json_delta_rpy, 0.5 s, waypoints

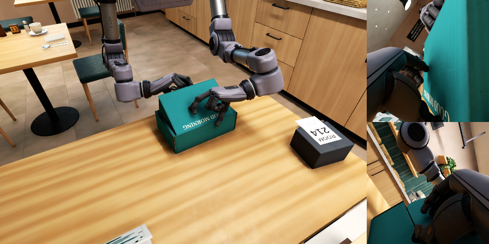R 415 -42 103, 41 72 -55, -21 66 72, 21, tips 18 28 124, 22 61 124, 5 67 123, -12 41 60, -27 38 54. L 554 -25 98, 12 -60 -79, 42 75 -51, 81, tips 11 -3 126, 26 -106 124, 5 -91 126, -11 -40 63, -27 -38 57. Base. Camera 1068 -271 567, -72 23 -66, 34 94 -4

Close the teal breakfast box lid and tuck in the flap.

{"right": {"position": {"x": 15.1, "y": 16.7, "z": 10.7}, "rotation": {"roll": 0.0, "pitch": 0.1, "yaw": 3.5}, "grip": 0.35, "thumb": {"thumb_x": -6.1, "thumb_y": -6.6, "thumb_z": 0.6}, "index": {"index_x": 1.0, "index_y": 8.0, "index_z": 1.9}, "middle": {"middle_x": 0.0, "middle_y": 2.7, "middle_z": 1.6}, "ring": {"ring_x": -0.1, "ring_y": -1.5, "ring_z": 5.8}, "little": {"little_x": 0.3, "little_y": -0.2, "little_z": 5.6}}, "left": {"position": {"x": 3.8, "y": -3.0, "z": 8.4}, "rotation": {"roll": 1.4, "pitch": -0.6, "yaw": 3.0}, "grip": 0.78, "thumb": {"thumb_x": 3.4, "thumb_y": 0.1, "thumb_z": -0.1}, "index": {"index_x": -1.4, "index_y": 11.2, "index_z": 2.9}, "middle": {"middle_x": 0.0, "middle_y": -4.2, "middle_z": 0.0}, "ring": {"ring_x": 0.0, "ring_y": 0.0, "ring_z": -4.7}, "little": {"little_x": 0.0, "little_y": -1.0, "little_z": -3.7}}, "base": {"forward": 0.2, "left": 0.0, "turn_left": 0.0}}
